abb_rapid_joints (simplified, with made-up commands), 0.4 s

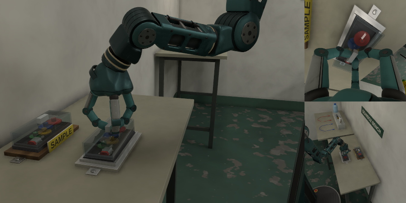R joints -54 11 90 -27 -72 -134, 357 310 49, -2 2 -100, -98 -17 1, 12, tips 0 -18 136, 11 6 134, -11 6 135. Torso joints 739. Base. Camera 37 798 315, 39 -86 -32, -91 -41 1
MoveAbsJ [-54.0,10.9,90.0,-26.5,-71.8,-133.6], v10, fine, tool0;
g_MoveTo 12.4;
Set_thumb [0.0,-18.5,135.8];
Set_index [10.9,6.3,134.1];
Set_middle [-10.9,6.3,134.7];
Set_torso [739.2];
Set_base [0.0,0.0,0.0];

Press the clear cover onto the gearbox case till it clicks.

MoveAbsJ [-54.1,11.3,88.7,-26.7,-71.0,-133.1], v20, fine, tool0;
g_MoveTo 13.0;
Set_thumb [0.0,-19.5,135.6];
Set_index [11.9,6.3,134.1];
Set_middle [-11.9,6.3,134.6];
